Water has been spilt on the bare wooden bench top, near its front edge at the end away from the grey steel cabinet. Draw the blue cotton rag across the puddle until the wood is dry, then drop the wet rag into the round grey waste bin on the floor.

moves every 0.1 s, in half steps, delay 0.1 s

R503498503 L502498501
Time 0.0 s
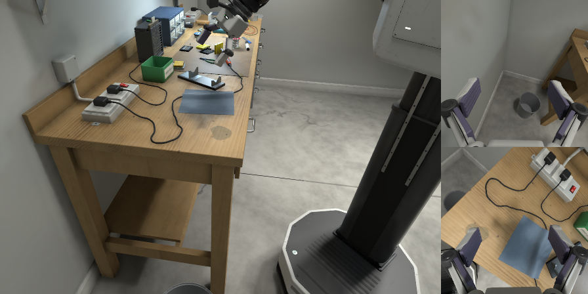C537 R492567452440579493450469581096e529492528 L578565291405532499495487599096e662478277

R499506506498504499500
R494520513496512500492
R491532520493520501500
R491542527491526501485
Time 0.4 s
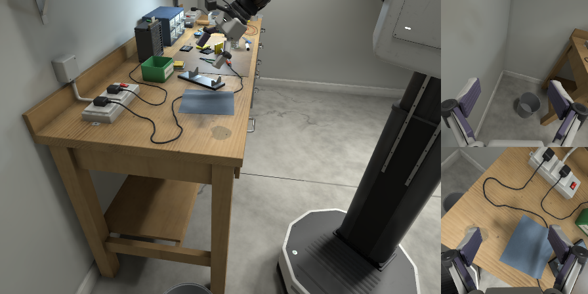C537 R491571454439579496457472586088e528494527 L578565291405532499495487599096e662478277

R491552531488530502500
R491558535488530502491
R494560539488532503500
R496564544488534503491
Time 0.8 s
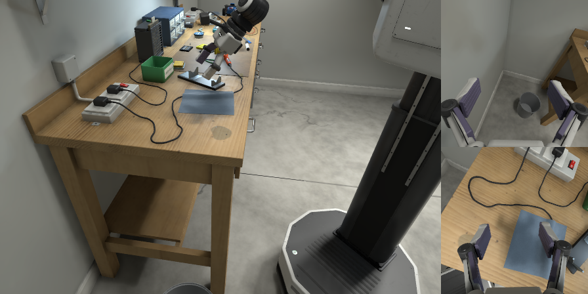C537 R488583460438578502477479595072e525498525 L578565291405532499495487599096e662478277

R503566545488532503500
R505568548486532503492
R508564547485528504500
R511562546487526505500
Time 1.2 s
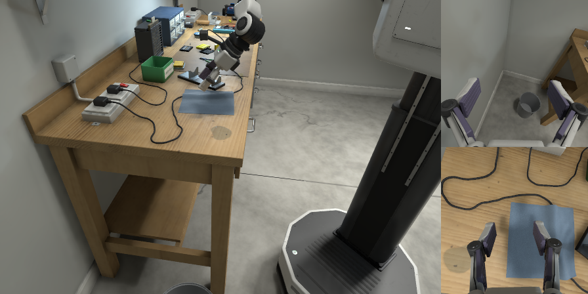C537 R488597470437577508500489599056e523503524 L578565291405532499495487599096e662478277

R516556544488524503500
R518550540488522502500
R515542535490518502500
R516534529493514501500
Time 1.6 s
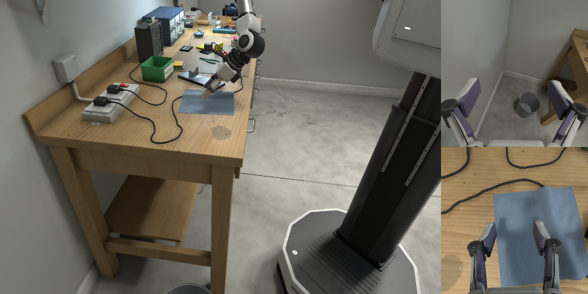C537 R491609478437577512515498599056e521507522 L578565291405532499495487599096e662478277

R513522521496508500500
hold
hold
hold
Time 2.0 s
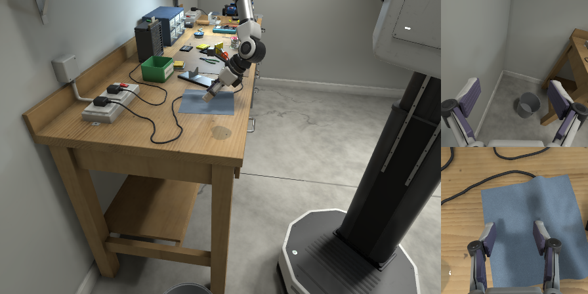C537 R492612481437577512519500598056e520508521 L578565291405532499495487599096e662478277

hold
hold
hold
R504496502
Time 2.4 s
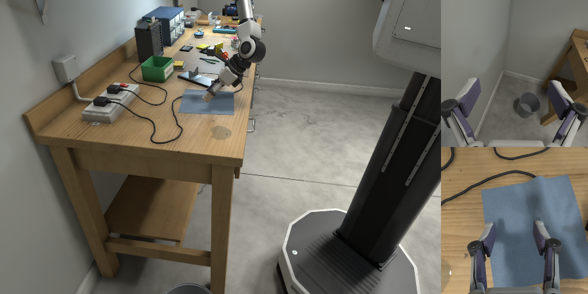C537 R492612480437577512519500598056e520508521 L578565291405532499495487599096e662478277

hold
hold
hold
R502500501
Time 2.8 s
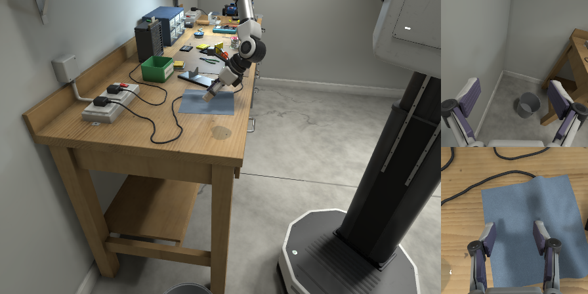C537 R493612481437577512519500598056e521508522 L578565291405532499495487599096e662478277

R499504502
R499508502499502502500
R499508502
R500508500
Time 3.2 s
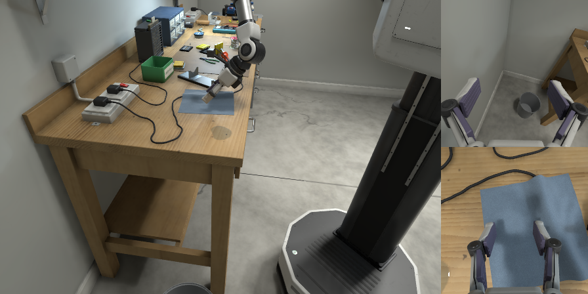C537 R492614481437576512519500598056e517507517 L578565291405532499495487599096e662478277

R500508500
R500508500
R499510502
R497510501
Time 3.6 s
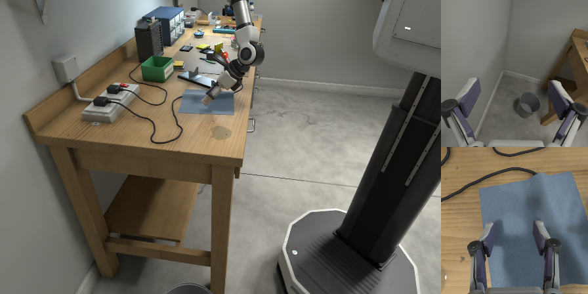C537 R492616481437576513520500598056e514506511 L578565291405532499495487599096e662478277

R498508499
R500508500
R502510501
R502510501
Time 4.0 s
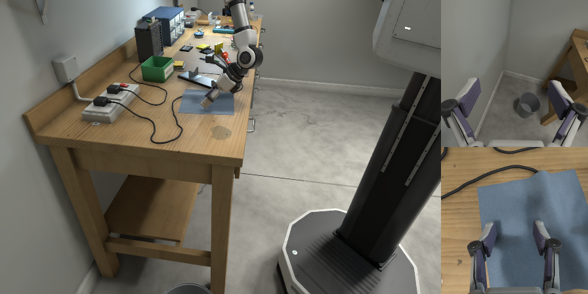C537 R491618481437576513520500598056e511507506 L578565291405532499495487599096e662478277

R502510501
R502510501
R504510502
R502508501
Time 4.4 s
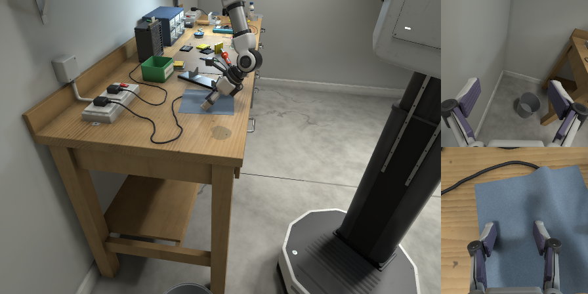C537 R491620481436576513520500598057e509508501 L578565291405532499495487599096e662478277

R502498501
hold
hold
hold
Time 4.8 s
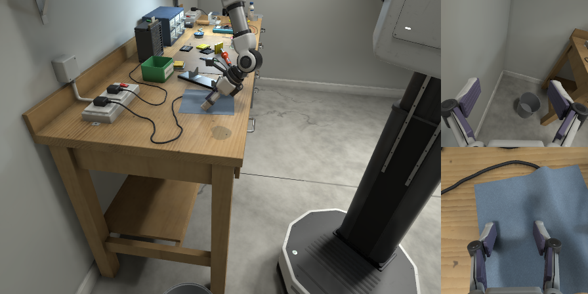C537 R491620481437576513519500598056e509508502 L578565291405532499495487599096e662478277

hold
hold
R502498501500500500490
R502498501500500500490
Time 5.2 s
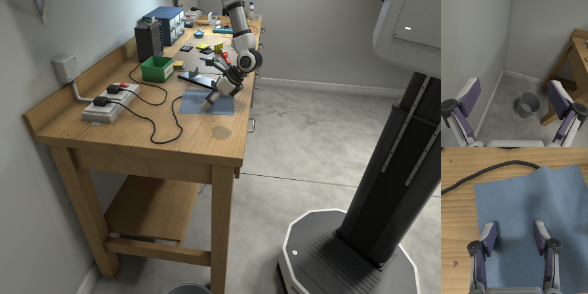C537 R491620480437576513520500598054e509507502 L578565291405532499495487599096e662478277

R502498501498500499490
R502500501498500499490
R502500501500500500490
R500502500500500500490
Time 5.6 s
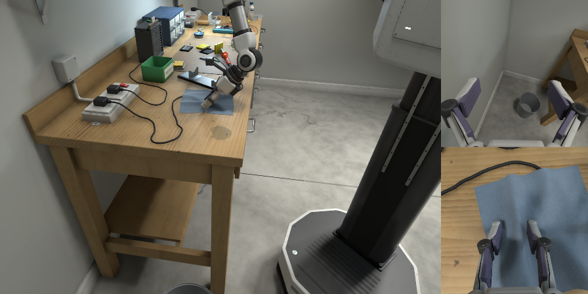C537 R491620481437576513520500598036e509507503 L578565291405532499495487599096e662478277

R500502500500500500490
R501502503500500500490
R501502503498500499490
R501502503498500499490
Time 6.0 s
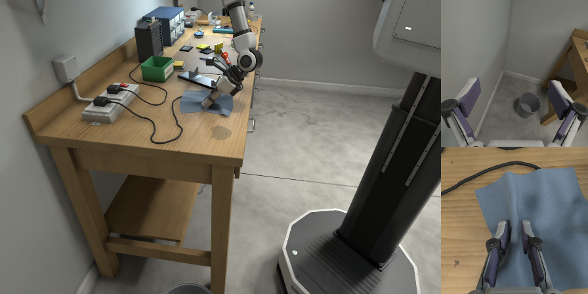C537 R491620480437576513520500598017e509507503 L578565290405532499495487599096e662478277

R501502503500500500491
R500502500500500500495
hold
hold
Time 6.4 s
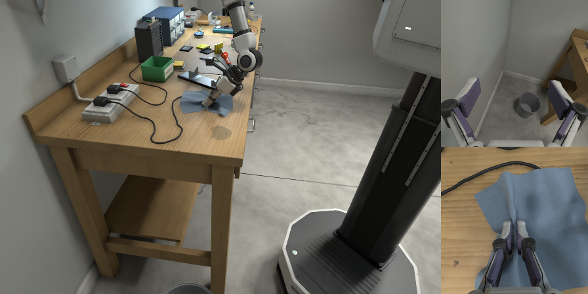C537 R491620480437576513520500598005e509507502 L578565291405532499495487599096e662478277

hold
hold
R501502503500500500490
hold
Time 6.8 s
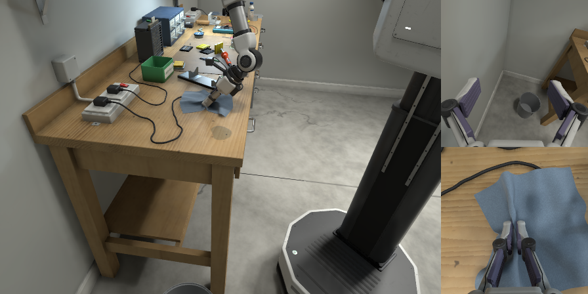C537 R491620480437576513520500598002e509507502 L578565291405532499495487599096e662478277

R502502501
hold
hold
hold
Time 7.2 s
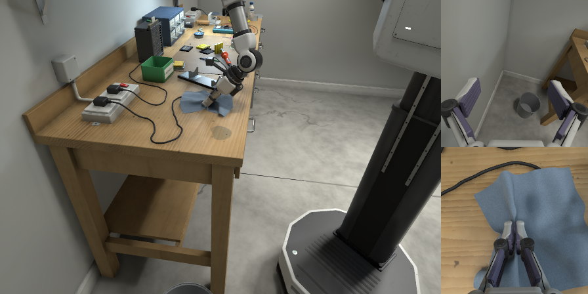C537 R491620480436576513520500598002e509507502 L578565291405532499495487599096e662478277

R513502480498490499500
R523500456499482497500
R532500440499474497500
R535500433500468500500
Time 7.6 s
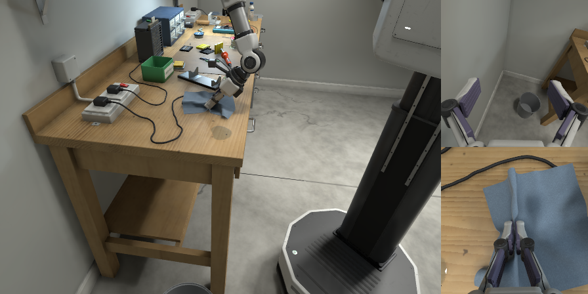C537 R495620473436577506509500600002e506508494 L578565291405532499495487599096e662478277

R539498430500464500500
R539498430498464499500
R535498428498462499500
R530498430498462499500
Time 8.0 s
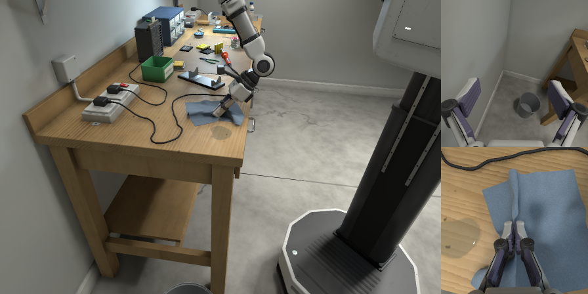C537 R502620458437577489484500599002e502510479 L578565291405532499495487599096e662478277

R520498428500464500500
R513498425500464500500
R503498427498466499500
R498498429497468501500
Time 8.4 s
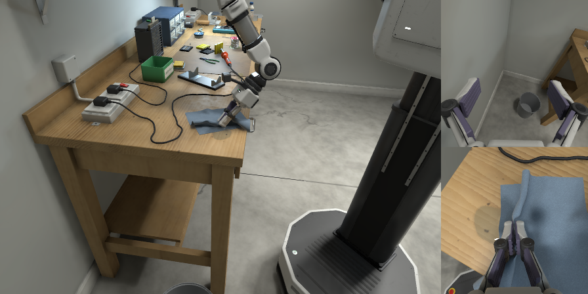C537 R505620443442577474459500591002e501509465 L578565290405532499495487599096e662478277

R496498433497472501500
R496498433500474500500
R497498436500474500500
R496498437500476500500
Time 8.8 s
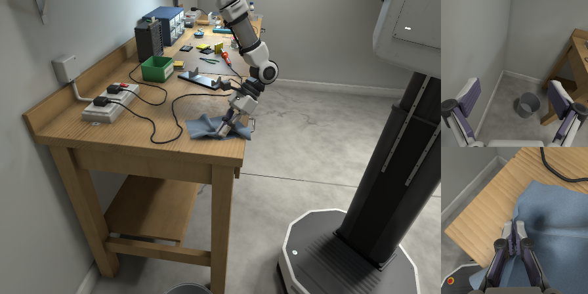C537 R504620429448577463442500582002e502506451 L578565291405532499495487599096e662478277

R492498442500480500500
R485498448500484500500
R473498476498488499500
R465498505498490499500
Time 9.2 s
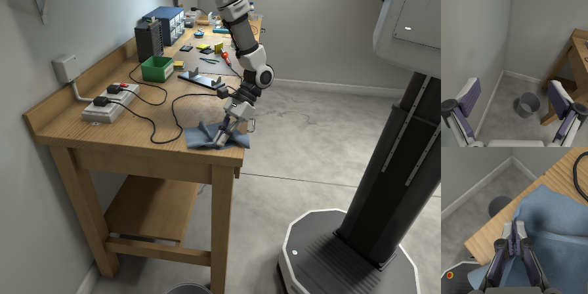C537 R501620418452577457433500574002e503503443 L578565290405532499495487599096e662478277

R476500540498492499500
R493500562
R507498575499498502500
R511498576
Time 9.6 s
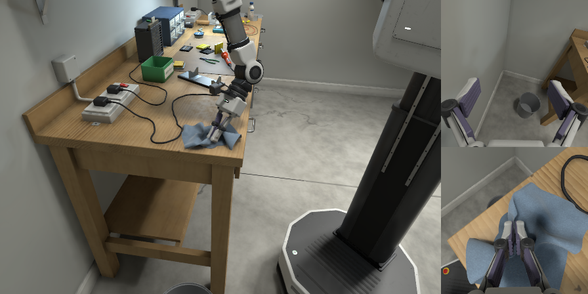C537 R498620429454577455430501572002e501504465 L578565291405531499495487599096e662478277

R513500577500498500500
R514500580
R517500581
R524498576
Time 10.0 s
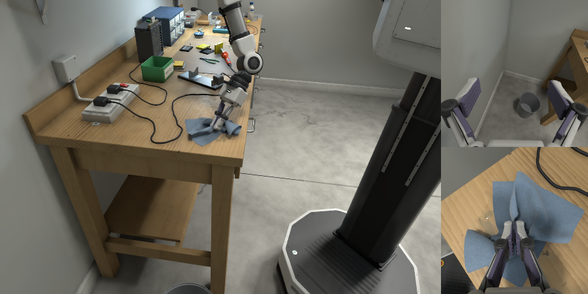C537 R501620445455576454429501571002e507506496 L578565291405531499495487599096e662478277

R543498547
R555498508500498500500
R540500467
R514500436500496500500
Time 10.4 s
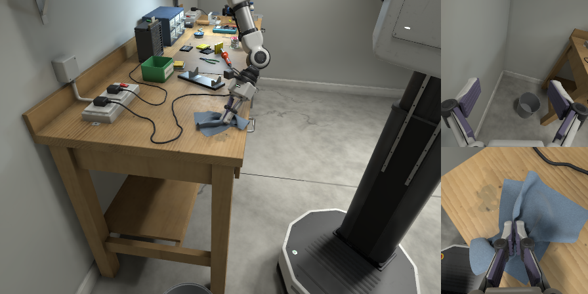C537 R509620449455576454429501570002e509510502 L578565291405532499495488599096e662478277

R498500423
R493498421500496500500
R491498424500496500500
R489496424500496500500
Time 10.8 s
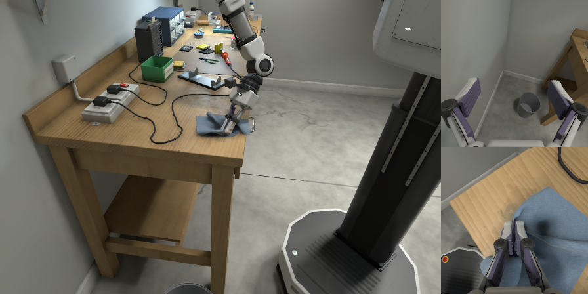C537 R508620433456577453427501568002e501507470 L578565290405532499495487599096e662478277

R487496418502494501500
R484494415503494503500
R476482418505494504500
R470472424506496507500
